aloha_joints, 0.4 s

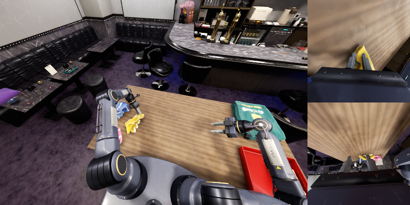R joints 79 87 103 100 115 -86 -58, 436 -280 209, 12 70 -71, -99 17 0, 44. L joints 25 74 4 48 2 80 -50, 535 279 35, -30 -54 -79, -37 -69 62, 19. Torso joints 593. Base. Camera 48 19 823, 63 16 -76, 25 -97 0
[0.441, 1.300, 0.063, 0.832, 0.035, 1.390, -0.867, 0.17, 1.380, 1.524, 1.802, 1.746, 2.003, -1.508, -1.016, 0.40, 0.593, 0.000, 0.000, 0.000]

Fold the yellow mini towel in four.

[0.443, 1.295, 0.066, 0.842, 0.036, 1.378, -0.871, 0.04, 1.380, 1.524, 1.802, 1.746, 2.003, -1.508, -1.016, 0.40, 0.593, 0.000, 0.000, 0.000]
